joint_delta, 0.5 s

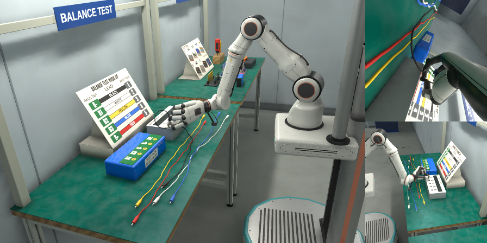R joints 14 40 123 104 85 89, 719 21 100, 98 -6 -20, 7 100 7, 0, tips 21 55 153, 38 78 158, 9 64 89, -14 61 79, -32 59 72. Torso joints 511. Base. Camera 229 1411 756, 26 -87 -42, -96 -26 -5

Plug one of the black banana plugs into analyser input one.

R497485511506481498508t504490502i487510498m500499513r499496514l501497509 B500500500
